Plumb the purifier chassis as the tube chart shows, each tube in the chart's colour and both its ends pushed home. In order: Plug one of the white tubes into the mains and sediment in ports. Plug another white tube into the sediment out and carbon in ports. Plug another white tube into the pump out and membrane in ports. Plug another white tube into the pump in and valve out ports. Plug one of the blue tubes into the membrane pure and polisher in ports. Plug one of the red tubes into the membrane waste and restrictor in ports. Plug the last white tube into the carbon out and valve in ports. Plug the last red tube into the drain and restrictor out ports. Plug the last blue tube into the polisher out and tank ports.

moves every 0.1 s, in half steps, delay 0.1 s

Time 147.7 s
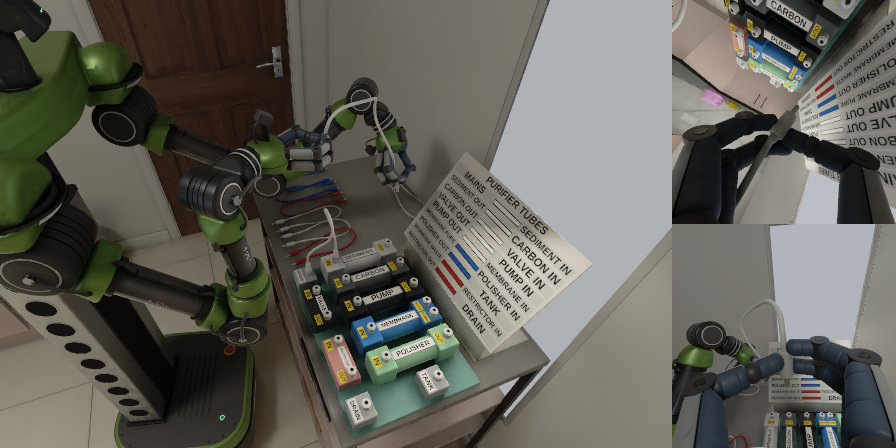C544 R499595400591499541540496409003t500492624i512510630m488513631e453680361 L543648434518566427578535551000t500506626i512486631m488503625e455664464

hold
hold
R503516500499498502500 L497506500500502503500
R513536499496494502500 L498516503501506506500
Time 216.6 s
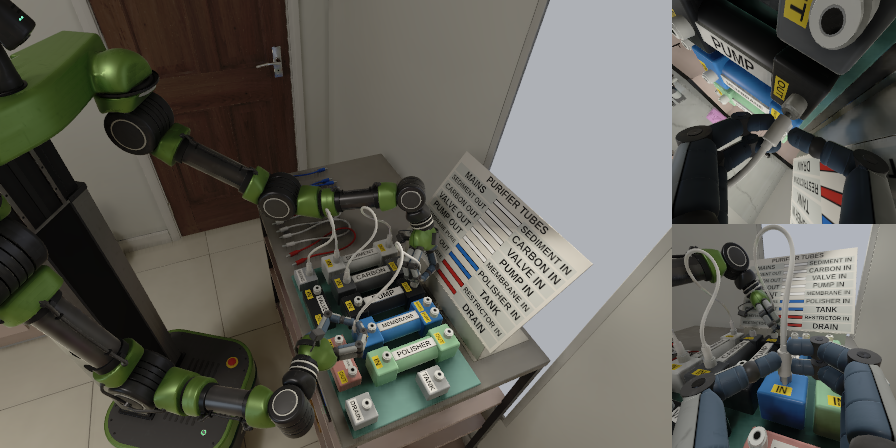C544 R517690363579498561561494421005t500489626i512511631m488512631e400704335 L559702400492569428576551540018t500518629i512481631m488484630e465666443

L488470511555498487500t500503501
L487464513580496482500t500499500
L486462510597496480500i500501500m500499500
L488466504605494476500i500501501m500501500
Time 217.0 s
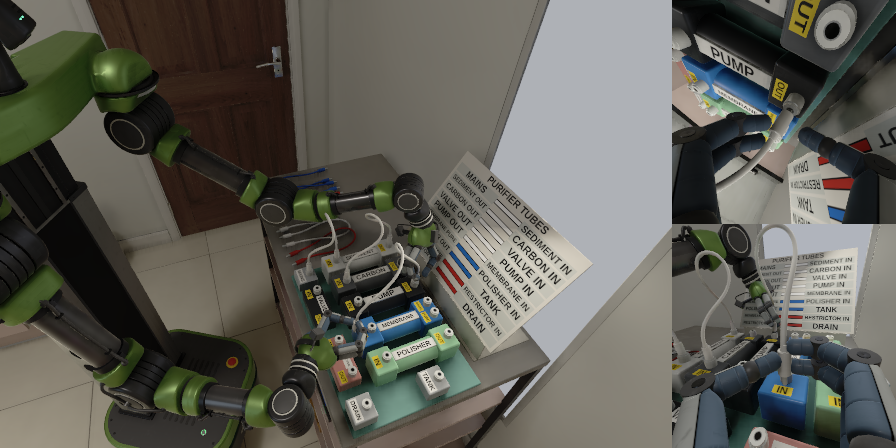C544 R516689363579498561561494421005t500489626i512511631m488512631e400703335 L558699403497584446578536551028t500522630i512480629m488474631e463667438

L489472501602496477500t500499500m500503500
L497480501580496482500m500504500
L504486506554498488500m500504500
L513490511m500504500
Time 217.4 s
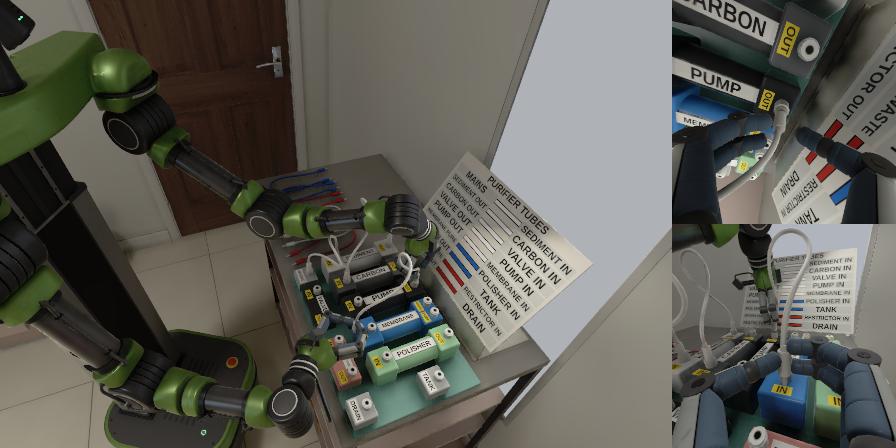C544 R516689363579498561561494421005t500489626i512511631m488512631e400703335 L557695404508600496578496562025t500521630i512481630m488477631e461665425

L516494516514500496500m500503500
L519496519m500503500
L517498518
L512502515m500503499
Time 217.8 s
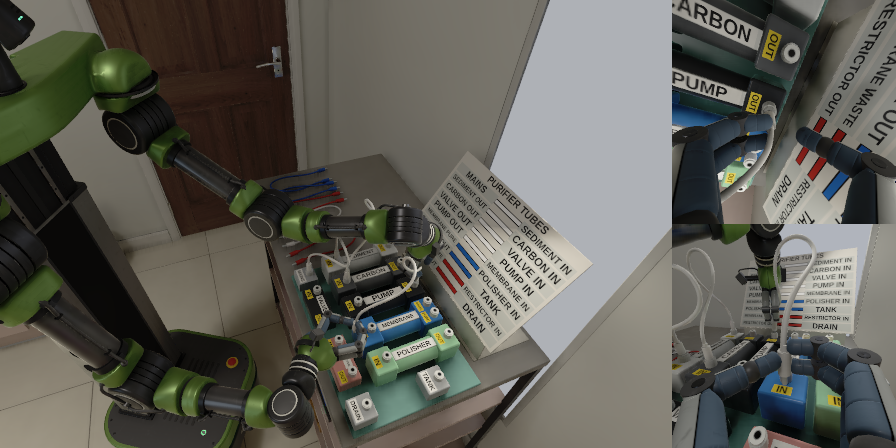C544 R516689362579498561561494421005t500489626i512511631m488512631e400703335 L560694407511599508578486561023t500520630i512481630m488479632e462662422

L508508509
L503512505m500506498
L501514504m500506498
L499522504
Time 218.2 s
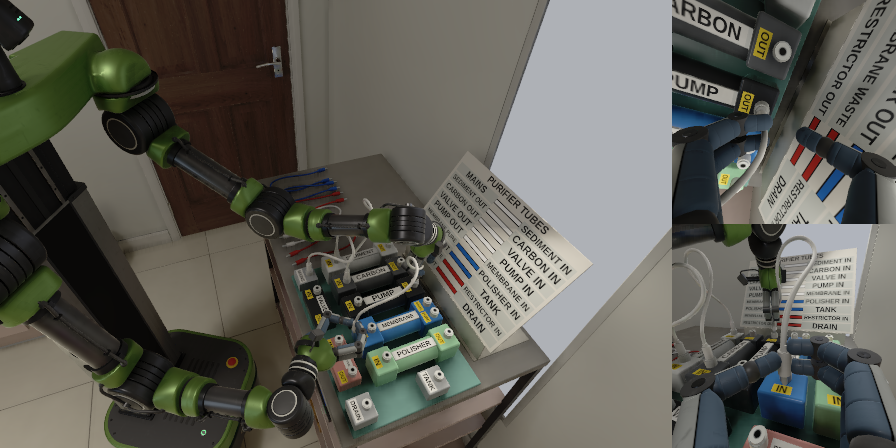C544 R516689362579498561561494421005t500489626i512511631m488512631e400703335 L562695407511599509578486561023t500520630i512481630m488480631e462661423

L496532505m500504499
L496538505
L496542505m500500501
L498548506i500498502m500498502
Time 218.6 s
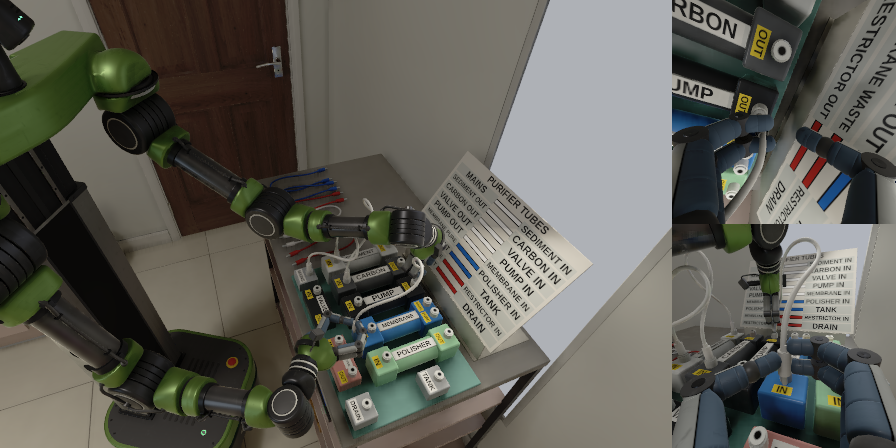C544 R516689363579498561561494421005t500489626i512511631m488512631e400703335 L562697408512599508578486561019t500520630i512482629m488486628e462662423

L498554506i500497504m500495504
Li500496505m500493506
L499552508i500495507m500491508
Li500493508m500490509
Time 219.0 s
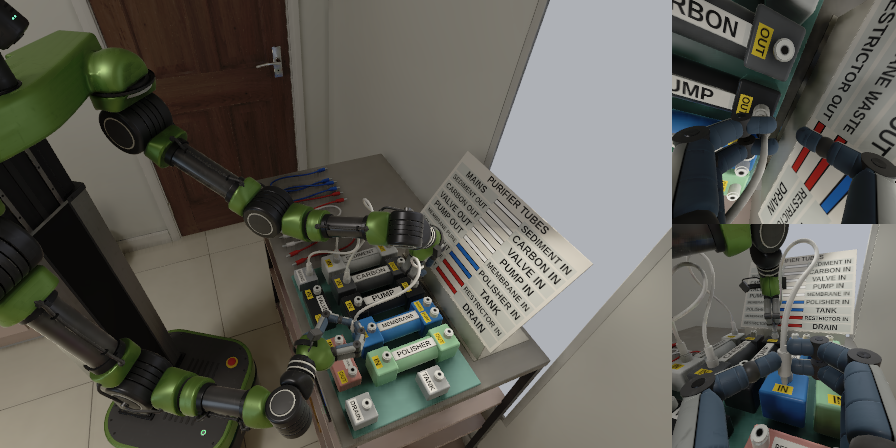C544 R515689362579498561561494421005t500489626i512511631m488512631e400703335 L561698407512599507578486561017t500520630i512485626m488488625e463661423

Lm500488510
Li500492509m500486511
Li500491510m500485512
Li500491510m500484512
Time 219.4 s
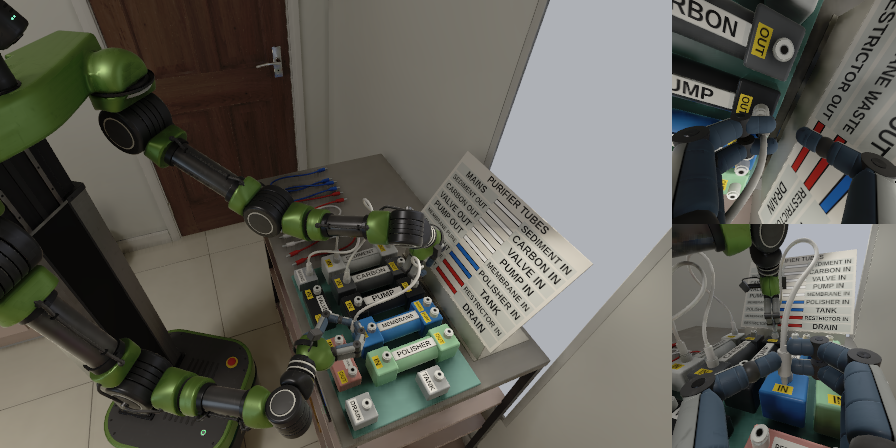C544 R515689362579498561561494421005t500489626i512511631m488512631e400703335 L562698408512599507578487561018t500520630i512484627m488487626e463661423

Li500490510m500483512
L496552505m500482511
L494550504i500490509
L494554504m500481511
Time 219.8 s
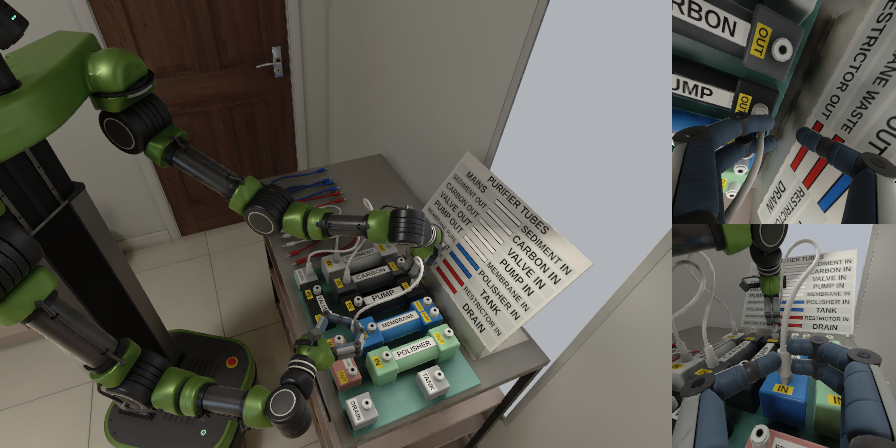C544 R516689362579498561561494421005t500489626i512511631m488512631e400703335 L562698408511599507578487561021t500520630i512481632m488482630e463661424

L495554503m500483509
hold
L493556502i500492505
hold
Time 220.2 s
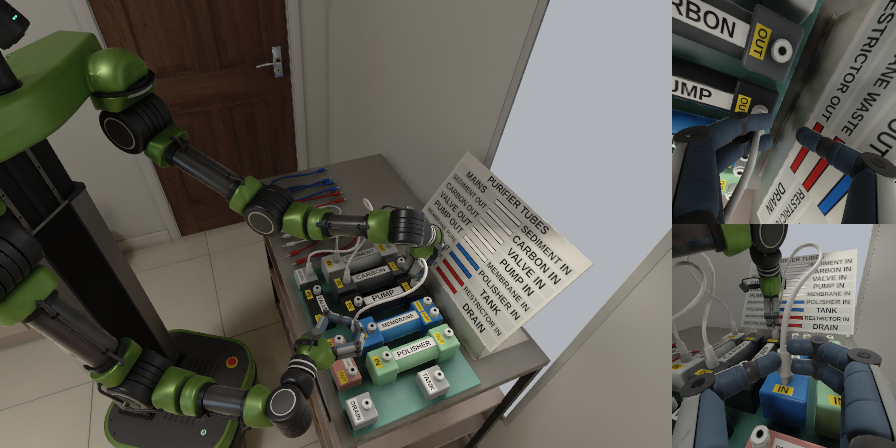C544 R516689363579498561561494421005t500489626i512511631m488512631e400703335 L562698408512599506578487561022t500520630i512481632m488482630e463661424

Lm500483509
Li500492505
Li500492504m500482509
Lt500501500i500491504m500481509
L495542503t500509500i500481503m500470507
L496526501504500501500t500517506i500468507m500456509
L496512501502500501500t500520515i500456514m500446513
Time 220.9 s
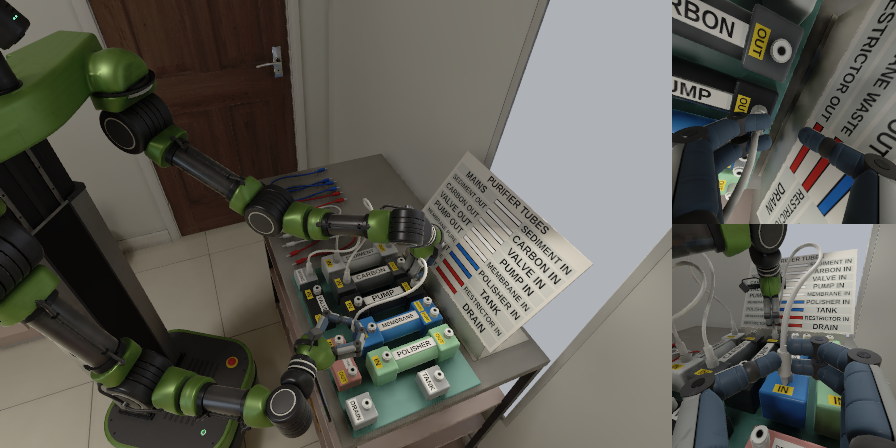C544 R516689363579498561561494421005t500489626i512511631m488512631e400703335 L562698409511599506578487561036t500529631i512475632m488477631e463661424

L491502495t500521514i500450511m500443510
L481506487t500514508
L470510482504502499500t500509503
L477480486i500509501
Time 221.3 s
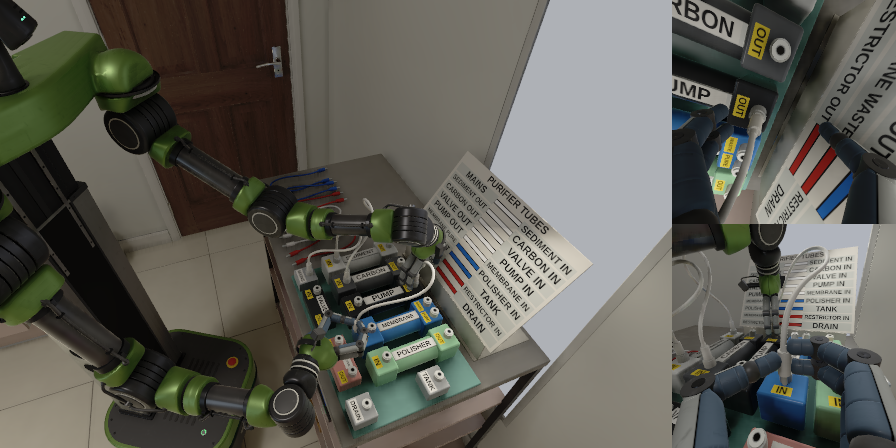C544 R517690362579499561561494421005t500489626i512511631m488512631e400704335 L562699407510599506578488561107t500550645i512427644m488425643e462663424

L478476491i500520502m500499499
L480478496i500519502m500507502
L481478500m500513503
R503500503 L483476507m500516503
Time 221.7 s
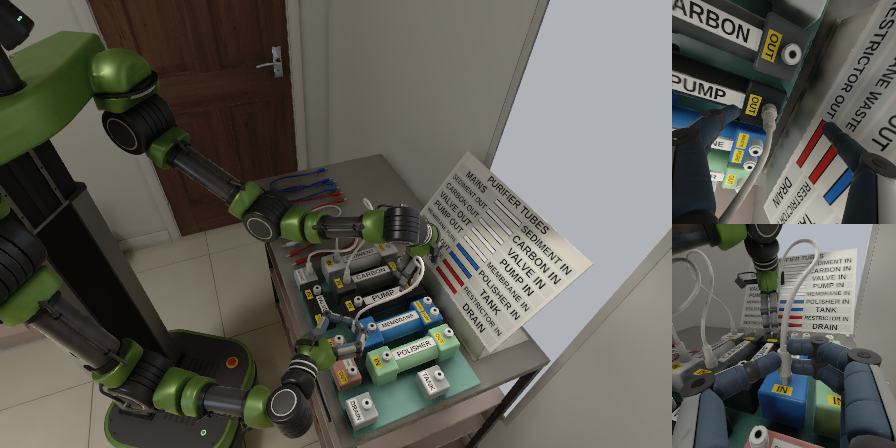C544 R516689363579498561561494421005t500489626i512511631m488512631e400704335 L558695407512599506578487561097t500552646i512447646m488428643e460665423

R505500504503500499500 L481474513m500516502
R510498509503500497500 L482472517i500501500m500514502
R516498514506500494500 L482470522m500512501
R523498520509500492500 L484466522m500509501
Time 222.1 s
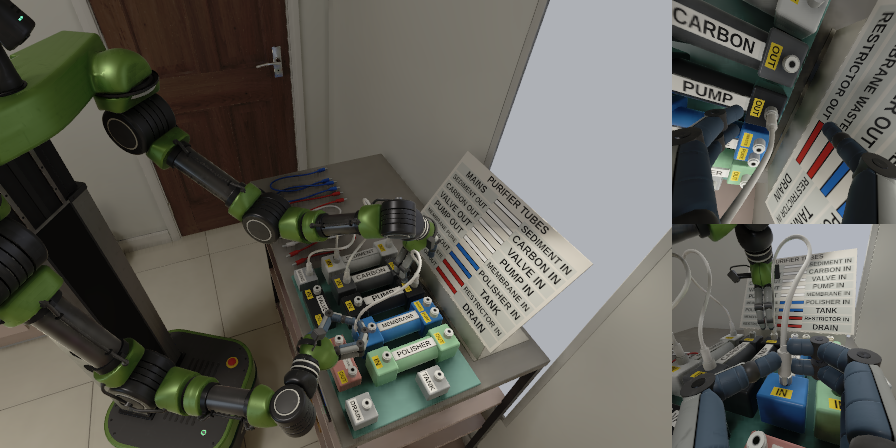C544 R518689363579497561561495421005t500489626i512511631m488512631e400703336 L556692408512599506578487561088t500552646i512448646m488445646e459667424

R528498524509500492500 L489460520m500506501
R530498525509500492500 L493452515m500501501
R530498525509500492500 L497444509m500498500
R527502521509502492500 L496420505
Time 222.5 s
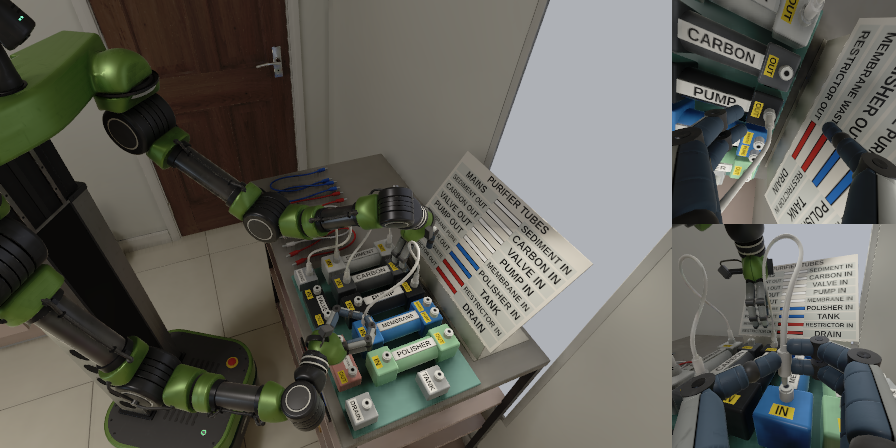C544 R523689367579490561561496421005t500489626i512511631m488512631e405701336 L555684411512599506578487561085t500552646i512449646m488450647e460666425

R523504520509502492500 L497394503
R516506516508502494500 L497368501
R511508512506502494500 L497358501
R506512506 L496366501
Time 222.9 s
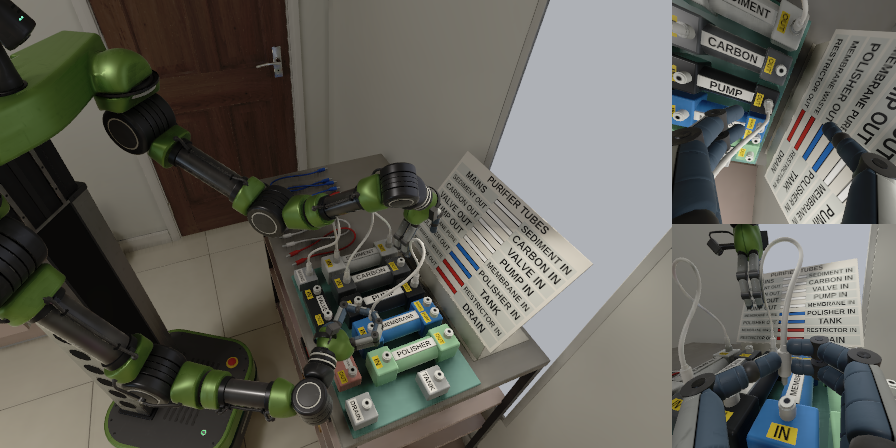C544 R526690370579485559560498420005t500489626i512511631m488512631e407700337 L555667411512599506578487561086t500552646i512449646m488449646e465658423

R503514505 L496382501
R499514502 L496408501
R499512502 L497432501
R497508501 L497458501
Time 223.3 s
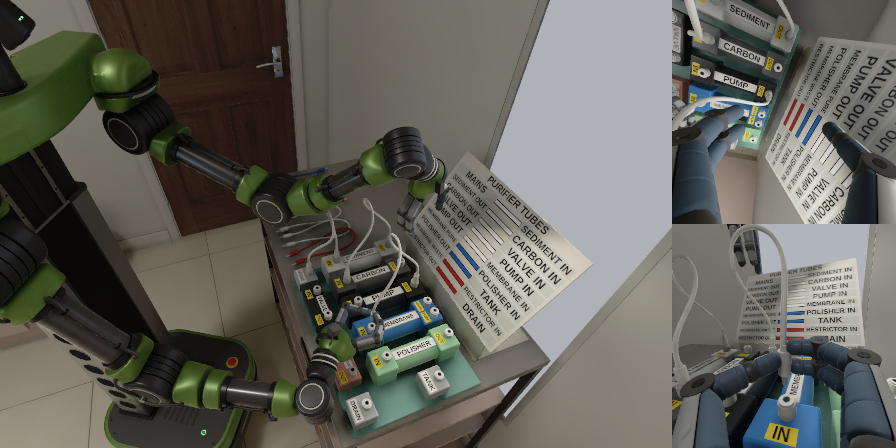C544 R527692370579483559559498420005t500489626i512511631m488512631e407700337 L555650411512599506578487561086t500552646i512449646m488449646e468648422

R497504501 L497476501
R497502501 L497488501
hold
hold
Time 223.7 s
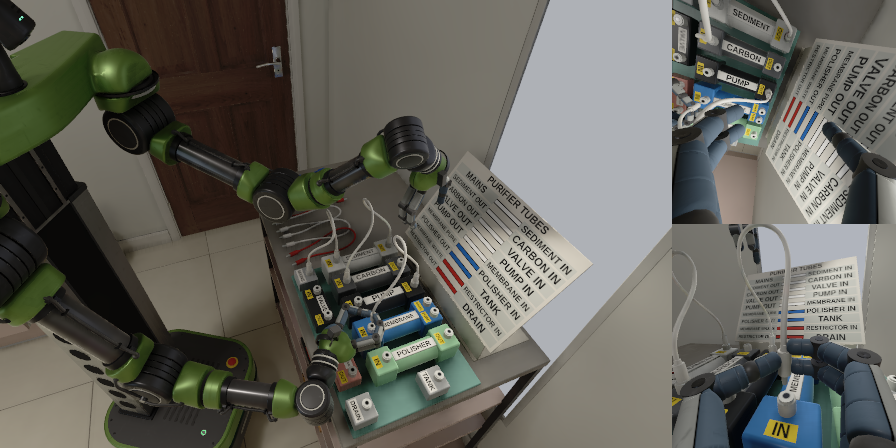C544 R527693370579484559559498420005t500489626i512511631m488512631e407700337 L555648411512599506578487561086t500552646i512449646m488449646e469646421

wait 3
R497498501497498501500
R499500504489498503500
R501506504484500503500
R499514504
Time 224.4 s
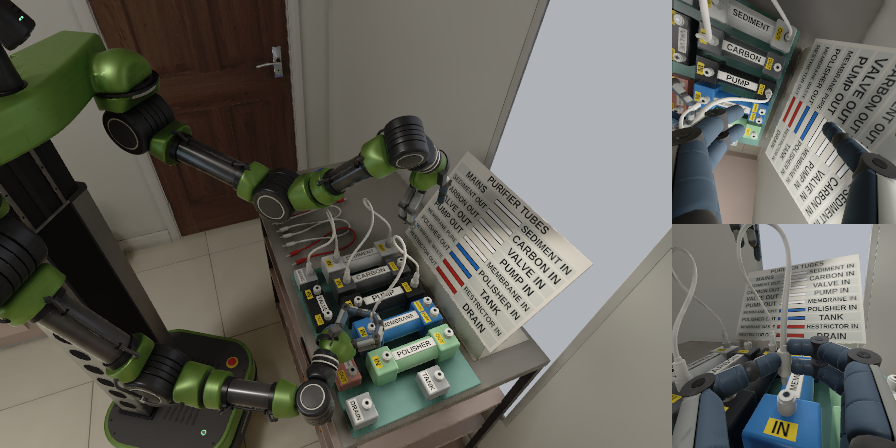C544 R527693371579487560560495420005t500489626i512511631m488512631e408700337 L555647411512599506578487561086t500552646i512449646m488449646e469646421

R499516502493500502500
R497512501
R498506499
R498504499
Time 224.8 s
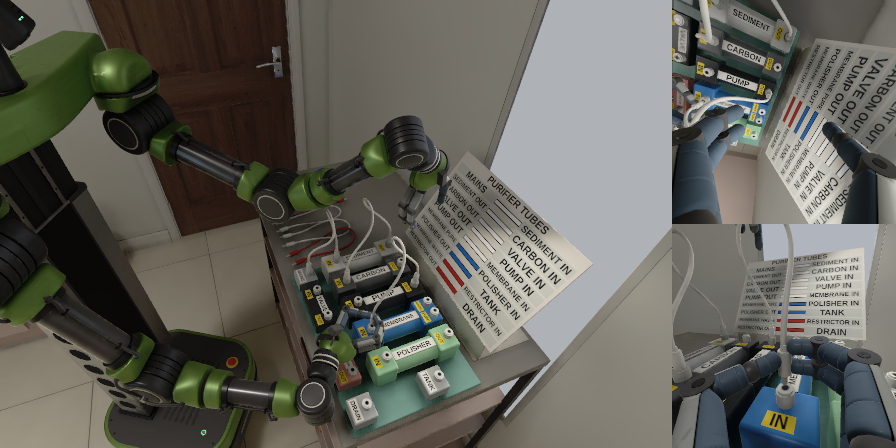C544 R527696371579489560560493420005t500489626i512511631m488512631e408700337 L555648411512599506578487561086t500552646i512449646m488449646e469646421

hold
R497504501
R497504501
R497504501
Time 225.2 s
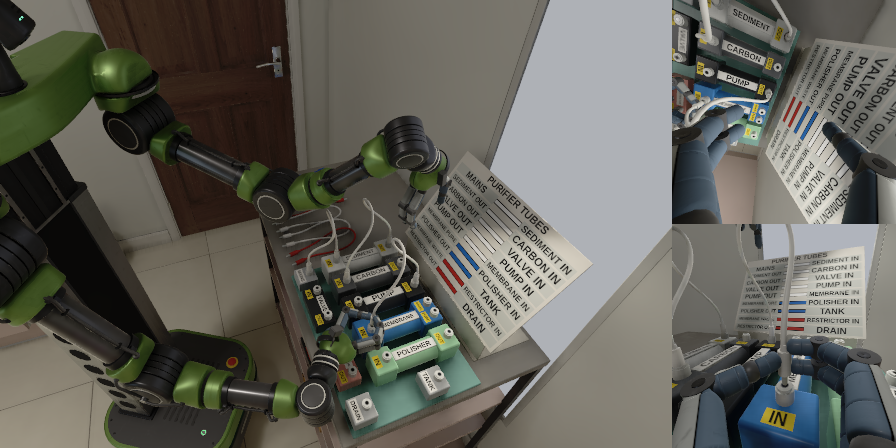C544 R527696371579489560560493420005t500489626i512511631m488512631e408700337 L555648411512599506578487561086t500552646i512449646m488449646e469646421

R497504501
hold
hold
hold
R499510502t500517487i500483489m500482488
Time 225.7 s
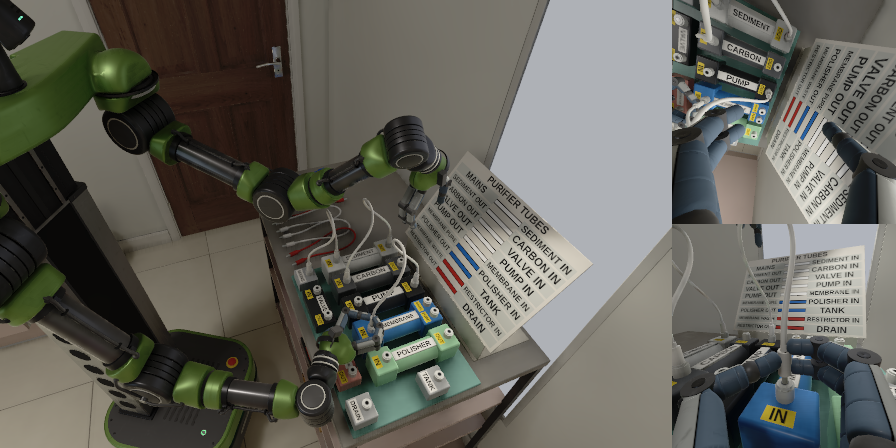C544 R527697371579489560560493420005t500489626i512511631m488512631e408700337 L555647411512599506578487561086t500552646i512449646m488449646e469646421

R497518501t500519485i500482487m500481487
R497524501t500520485i500481487m500480487
R497526501m500480486
R498526499
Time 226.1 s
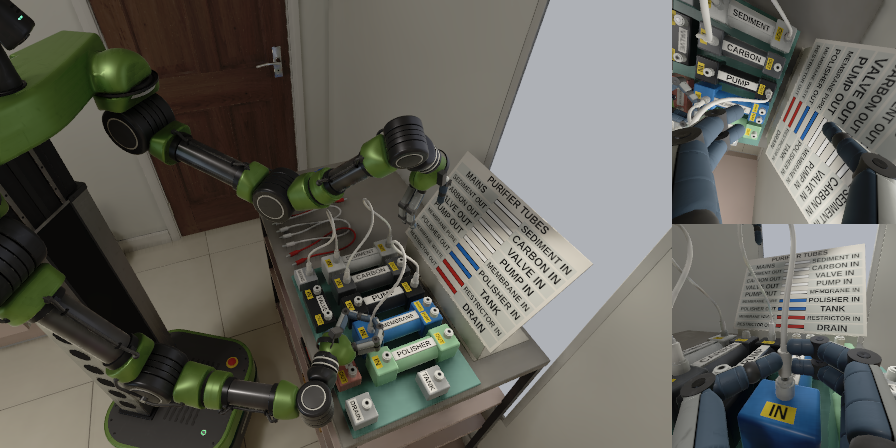C544 R527698371579489560560493420004t500490625i512511630m488512631e408700337 L555647411512599506578487561086t500552646i512449646m488449646e469646421

R498532499
R498536499
R497536501
hold
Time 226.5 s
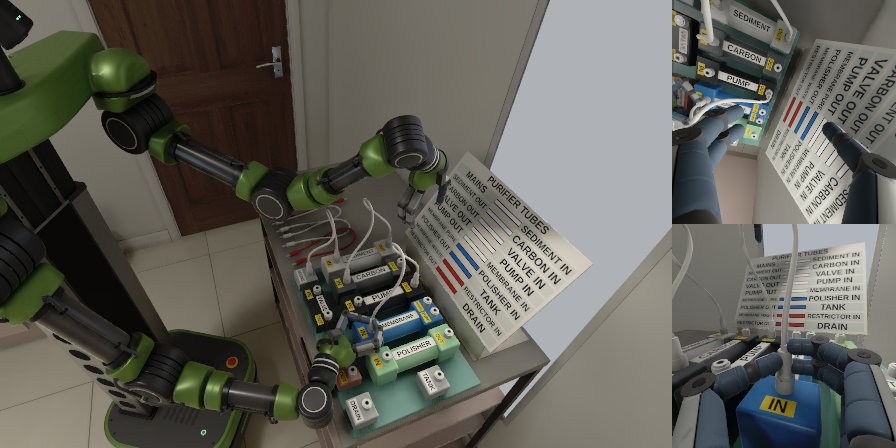C544 R527700371579488560560492420004t500490625i512511631m488512631e409699337 L554647411512599506578487561086t500552646i512449646m488449646e469645421

hold
R498534499
hold
hold
hold
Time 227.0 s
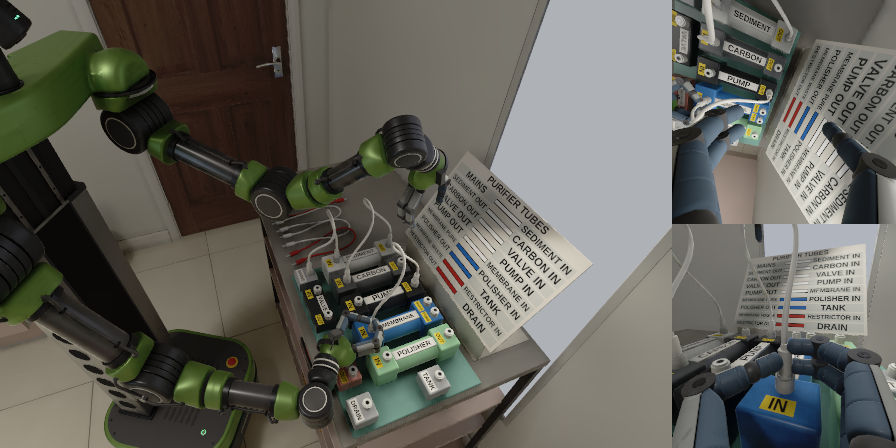C544 R527700371579488560560491420004t500491625i512511631m488512631e409699337 L554647412512599506578487561086t500552646i512449646m488449646e469645421

R496534499
R496532499t500517487i500481487m500480487
R496522499t500510494i500489492m500488492
R496512501501500503500t500496501i500502497m500501497
R496504501502500501500t500488504i500509499m500509499
R496498501t500487505i500509500m500509500
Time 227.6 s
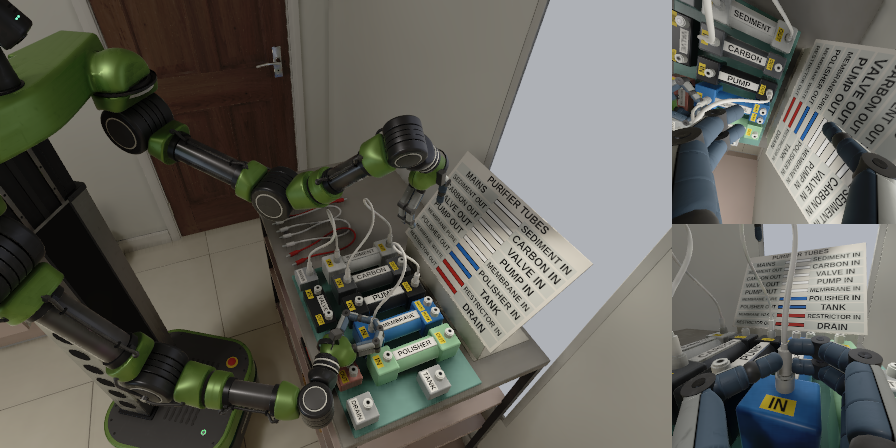C544 R527701371579489560560492420009t500488625i512514630m488514630e408700337 L555648411512599506578487561086t500552646i512449646m488449646e469645421

R497484503501498496500t500489504i500508500m500508500
R490484499t500496501i500503500m500503500
R475490487
R461494472t500501500m500499500
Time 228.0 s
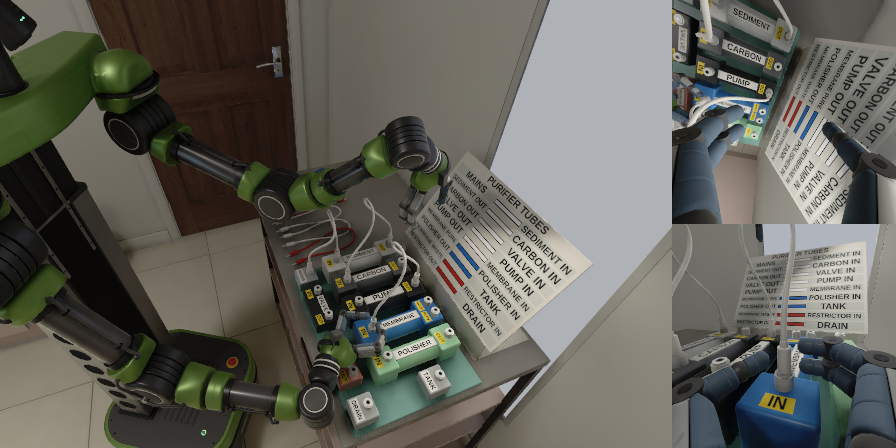C544 R527700371578488561560492421028t500477630i512522630m488522630e408700337 L555647411512599506578487561086t500552646i512449646m488449646e469646421

R446490459t500501500
R440484453
R444478458
R456480468
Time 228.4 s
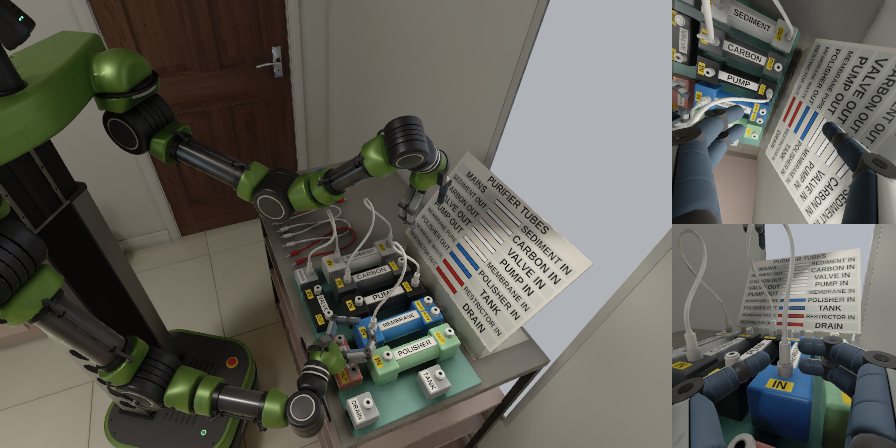C544 R519698365578488561560492421027t500478629i512522630m488521630e400703336 L555648411512599506578487561086t500552646i512449646m488449646e469646421

hold
R485494493
R494498498
hold
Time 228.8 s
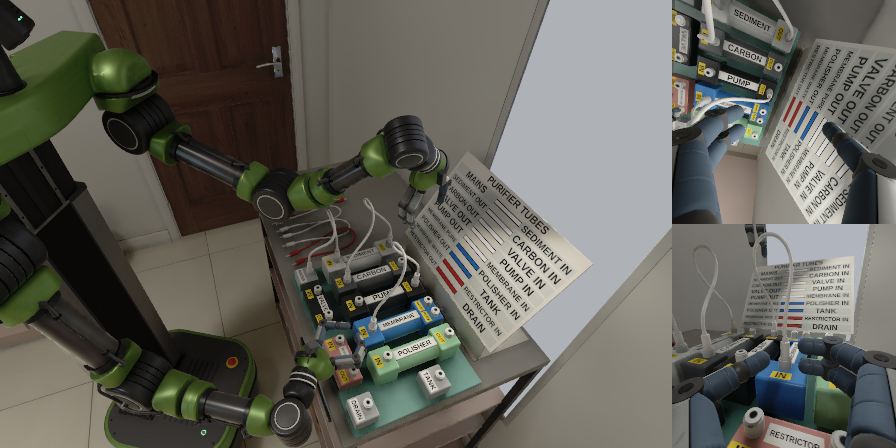C544 R515696362578488561560492421027t500478629i512522630m488521630e398704336 L555647411512599506578487561086t500552646i512449646m488449646e469646421

hold
R497480501 L497482501t500499500i500502500m500502500
R497460503 L497464503t500491497i500511496m500511496
R490432511497500508500 L497446516496498501500t500489494i500512493m500512493
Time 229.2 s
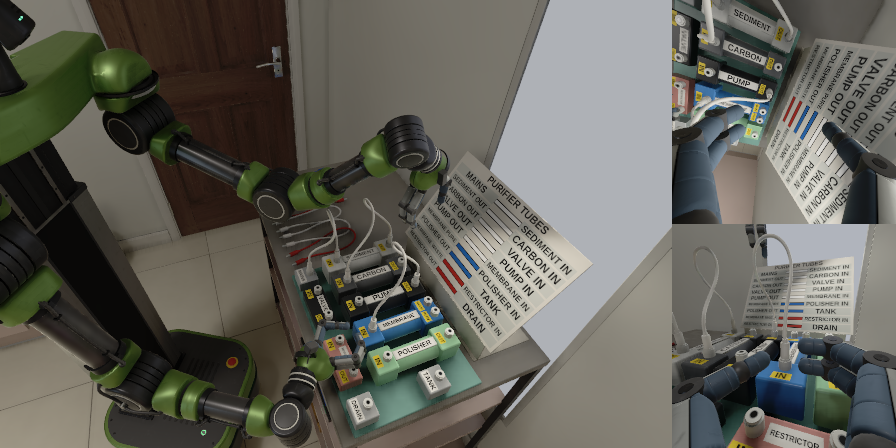C544 R515695362578488561560492421027t500478629i512522630m488521630e398704336 L555646411512599506578487561084t500551646i512450646m488450646e469645421

R482416523492498516500 L494446536489494501500t500487489i500514488m500514487
R461416548484496535500 L494482570478492501500t500487487i500513488m500512488
R440428573479496550500 L492528601470488501500t500488490i500511492m500511492
R422446594475498563500 L490570621464488501500t500490494i500510496m500510496
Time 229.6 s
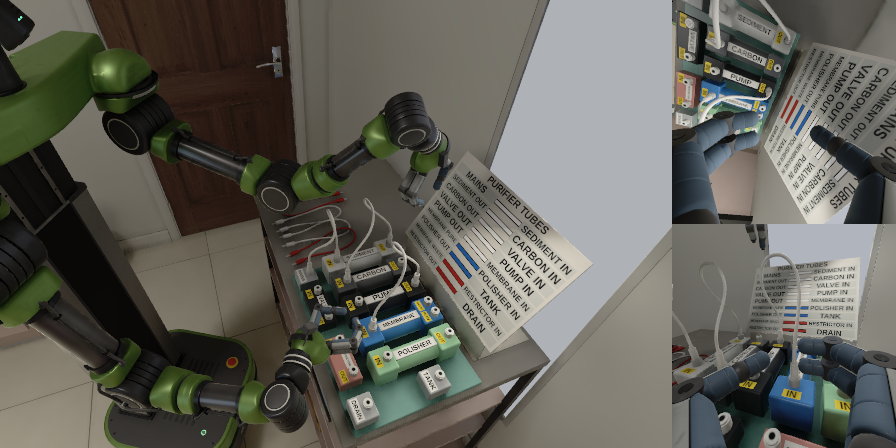C544 R510683367578504562563496422027t500478629i512522630m488521630e397705337 L555641419511599498576493565044t500532632i512470632m488470632e472643427

R412460608474502567500 L487592628465486499500t500491498m500506499
R406470612474504567500 L484602630465486499500i500506499m500505499
R402476613474508565500 L482606625467488498500t500498499i500502499m500502499
R402482613475510563500 L480608624467488498500t500491495i500508497m500508497
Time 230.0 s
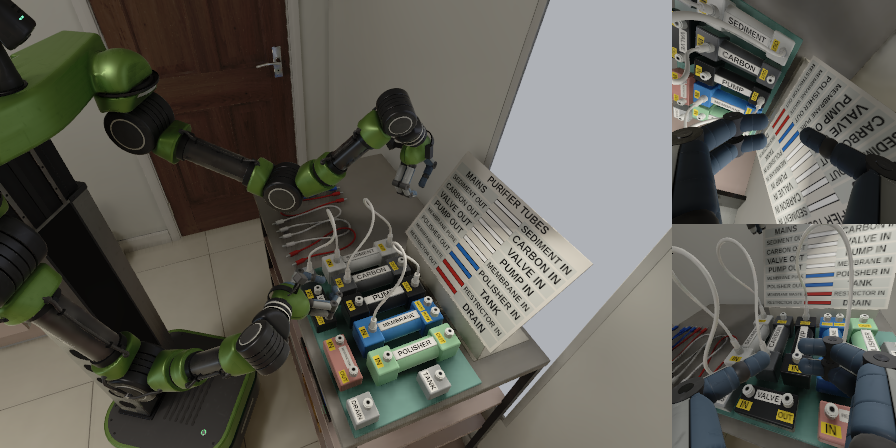C544 R497678384571540558561507421027t500478629i512521630m488521630e396705342 L553657439512597480571505570029t500524629i512478630m488477630e469659444

R401486615477512564500 L479608621469488498500t500496498i500503499m500502499
R402492617479514563500 L476610623469486498500t500491496i500506498m500506498
R405496620480518561500 L475610620470486496500t500503503i500498502m500498502
R414500625481520559500 L471610619470486494500
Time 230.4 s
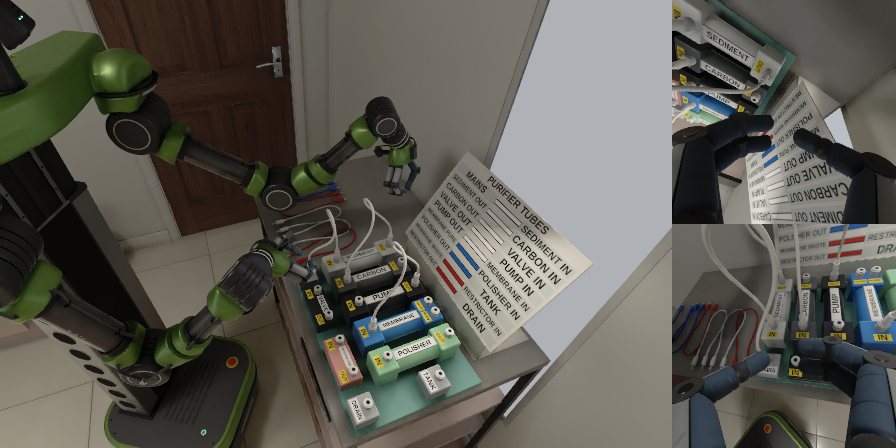C544 R482677403557568546551515415027t500478629i512521630m488521630e400704351 L550674457515592465566517573017t500517626i512482629m488482629e461672459

R424506627481524557500 L471606615470486494500
R438510623484524554500 L471598606473488493500
R453514615486524548500 L473588594475488494500t500501500i500499500
R467516599487522540500 L476576578478490495500
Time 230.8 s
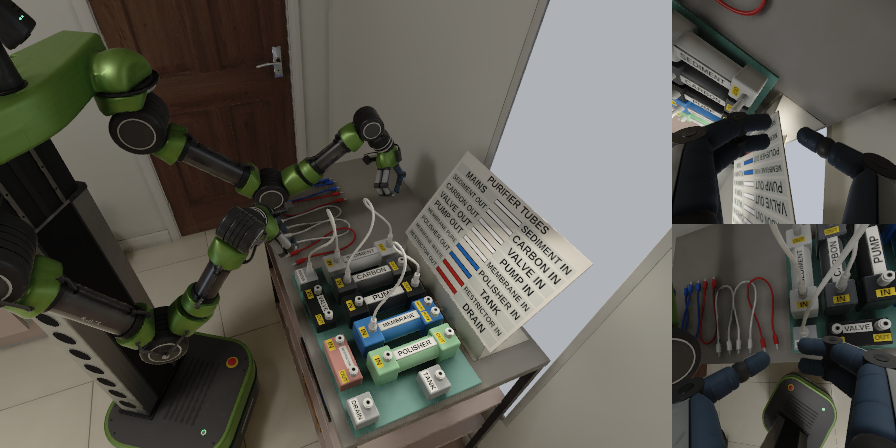C544 R472679420541585534536519409027t500478629i512521630m488521630e403701360 L547688473520586453562525574025t500521629i512480631m488479631e454680467

R477514583489518532500 L479562565483490494500
R484512562492514525500 L482546549487492496500
R487508544494510517500 L487532534
R491504527 L489520520494496498500
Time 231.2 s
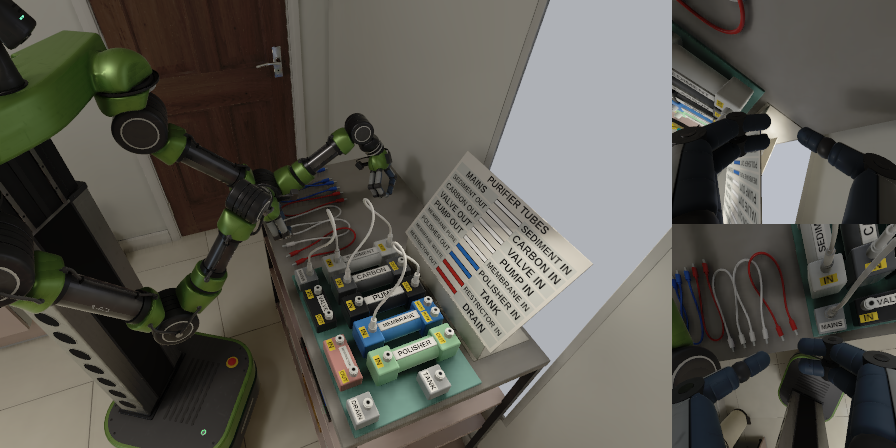C544 R468682433527593525523519404027t500478629i512521630m488521630e407696371 L544699483525580446559531574026t500522629i512479631m488479631e446686474

L495508509
hold
hold
hold
hold
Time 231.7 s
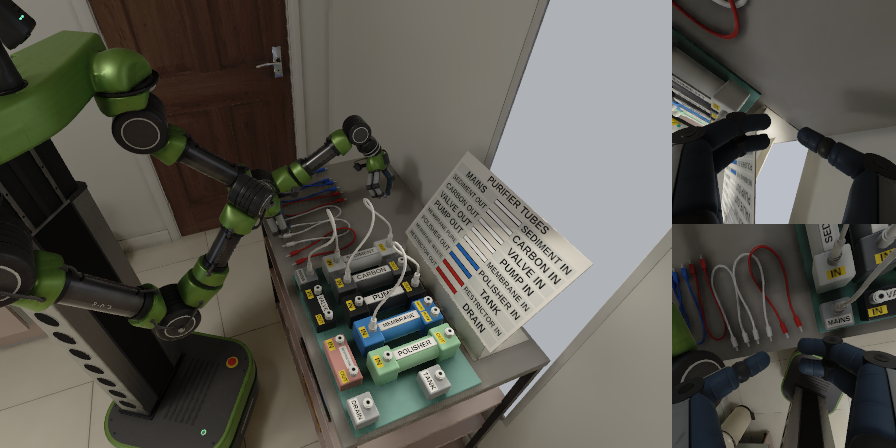C544 R468682435526594524522518404027t500478629i512521630m488521630e407696372 L543700485526580445559532574026t500522629i512479631m488479631e445686475

hold
R497500495
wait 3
L497498497
hold
hold
B501500504
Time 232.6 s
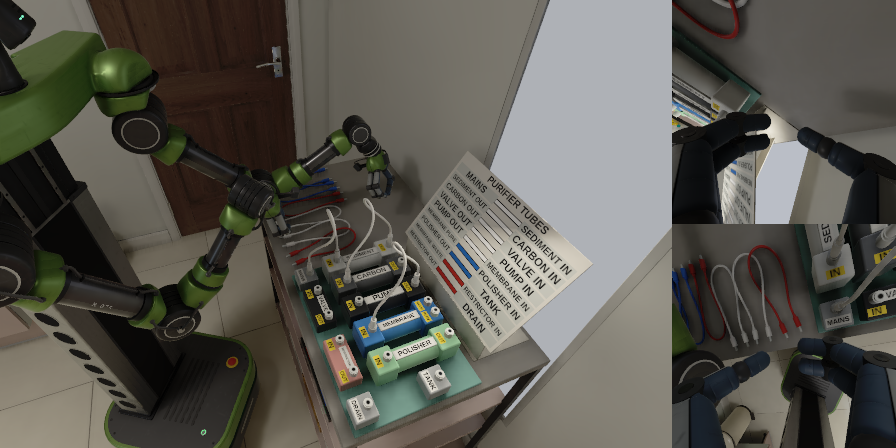C544 R468682435526594524522518404027t500478629i512521630m488521630e407696372 L543700485526580445559532574026t500522629i512479631m488479631e445686475

B502501517
B503502535
L499498502 B505503551
B506504561
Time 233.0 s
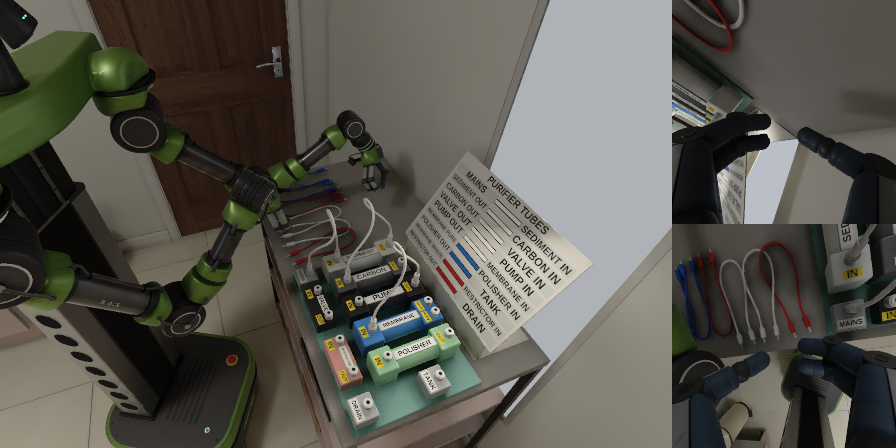C544 R466682445524594526530519407027t500478629i512521630m488521630e411696377 L537700501531580448552532579026t500522629i512479631m488479631e439686483

B507505565
B507504562
B506503554
B504502541
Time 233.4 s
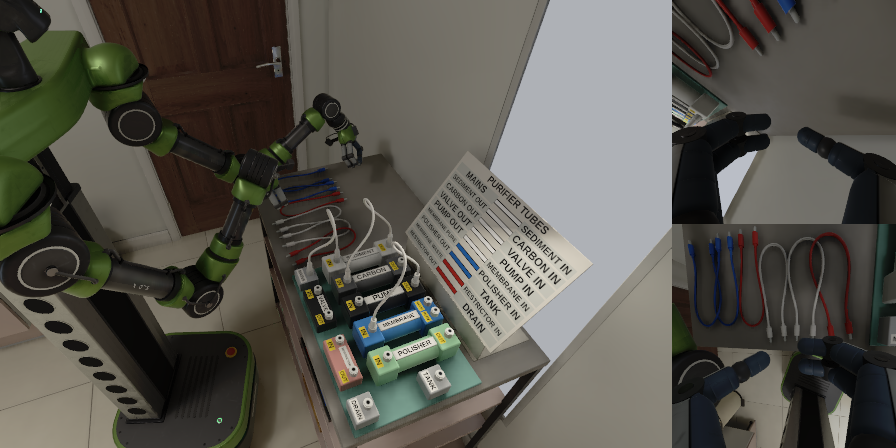C544 R460682466519594530546518413027t500478629i512521630m488521630e418696389 L519700534540579454537532587026t500522629i512479631m488479631e427686498

B502502523
hold
hold
hold
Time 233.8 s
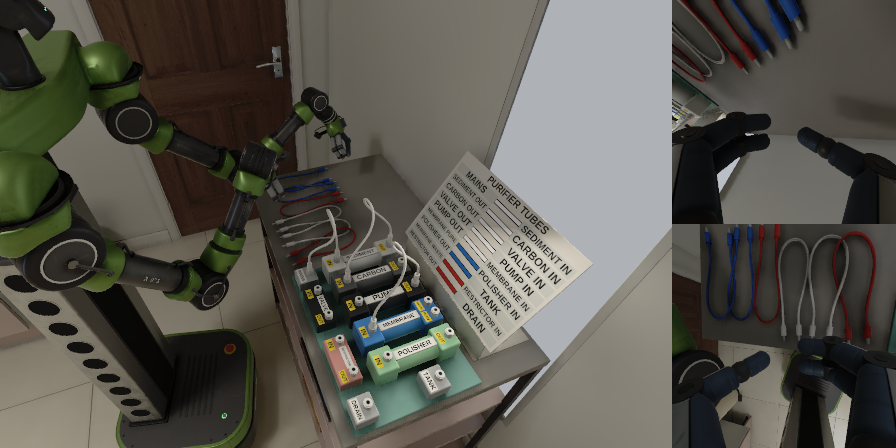C544 R457682470517594531550518415027t500478629i512521630m488521630e419696392 L514700541542579456533532589026t500522629i512479631m488479631e423686501

hold
hold
hold
R498512499496500502500
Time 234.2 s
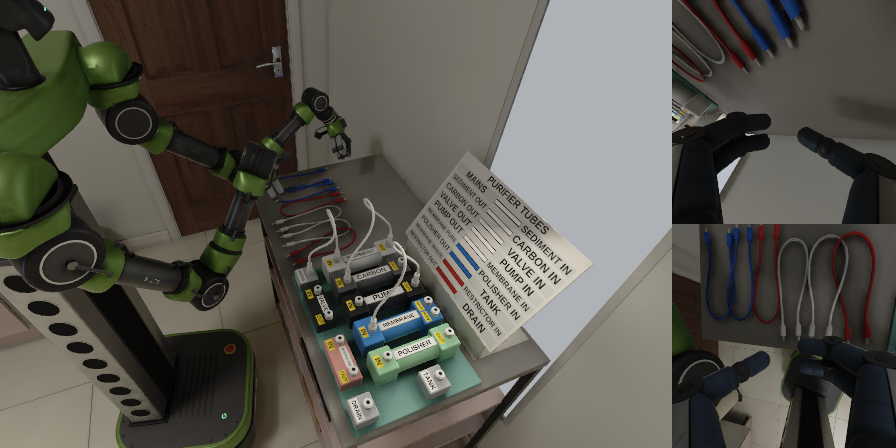C544 R457682470517594531550518415027t500478629i512521630m488521630e419696392 L514700541542580456533532589026t500522629i512479631m488479631e423686501

R500528497491500506500
R502556497482500511500
R504578498475500517500
R503592500471502519500
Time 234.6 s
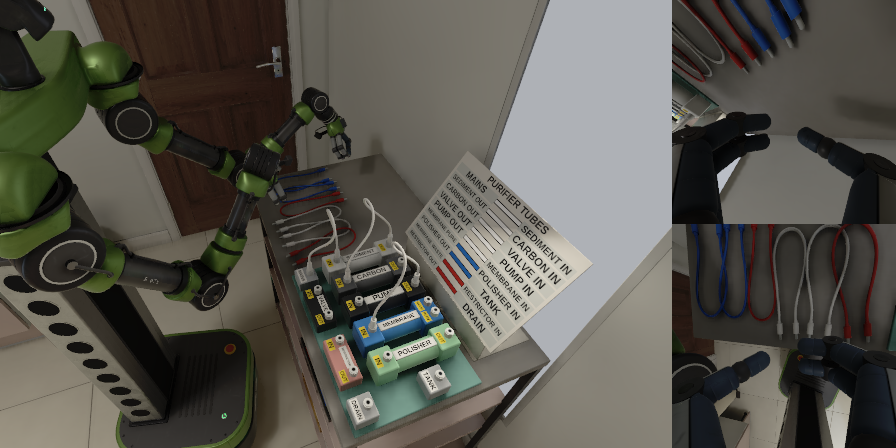C544 R458689470513596523549514414027t500478629i512521630m488521630e419696392 L514700541542580456533532589026t500522629i512479631m488479631e423686501

R503596500469502519500
R501588498473502517500
R502576497475500514500
R501556496482500511500
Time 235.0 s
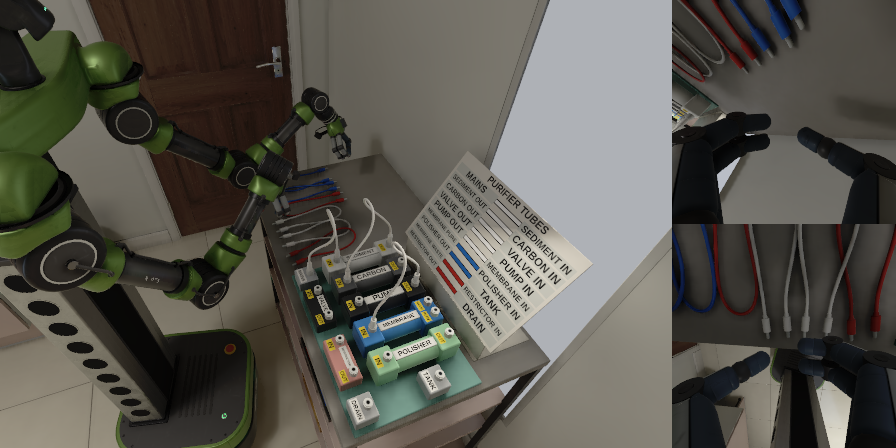C544 R458704470503600508547505412027t500478629i512521630m488521630e419695393 L514700541542580456533532589026t500522629i512479631m488479631e423686501

R500540497487500508500
R500522497
R498512499
hold
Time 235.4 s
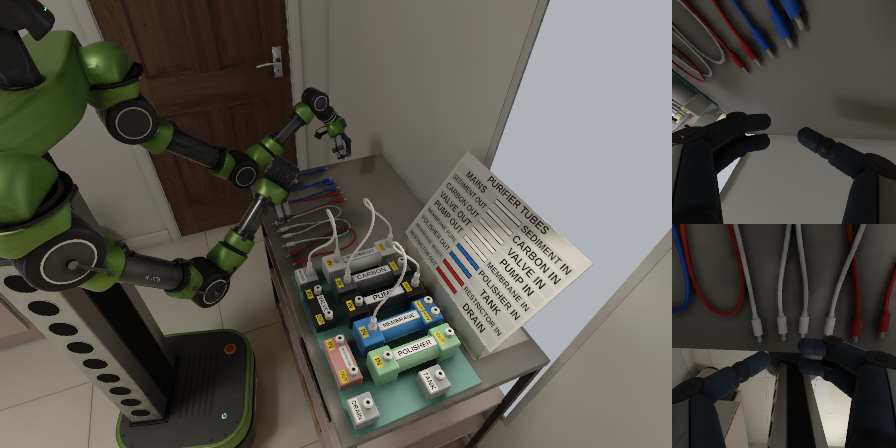C544 R458709469499600502547502412027t500478629i512521630m488521630e419695393 L514700541542580456533532589026t500522629i512479631m488479631e423686501

hold
R498500499500500500500
hold
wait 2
R498500499t500491500i500508500m500509500
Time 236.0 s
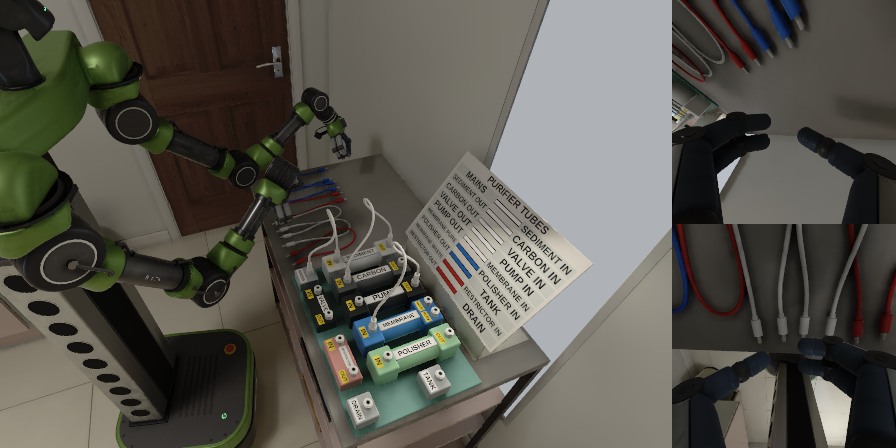C544 R458709470499600502547502412027t500478629i512521630m488521630e419695393 L514700541542580456533532589026t500522629i512479631m488479631e423686501

R497502500502500501500t500483509i500517509m500517509
R496506505503500502500t500477516i500519515m500519515
R497510508505500504500
R496514512508500503500i500509507m500509507
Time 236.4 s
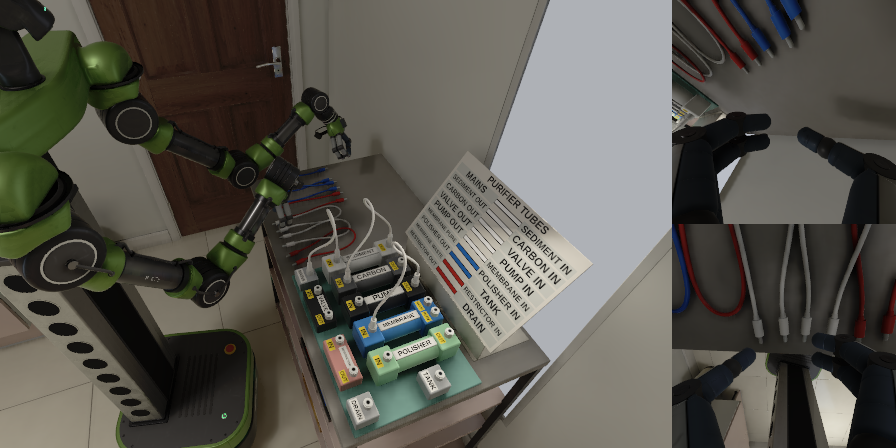C544 R458710470499600503547503412065t500457642i512540642m488540642e419695393 L514700541542580456533532589026t500522629i512479631m488479631e423686501

R497516515509500504500m500505503
R497516515511500505500
R497516515511500505500
R497516515511500505500
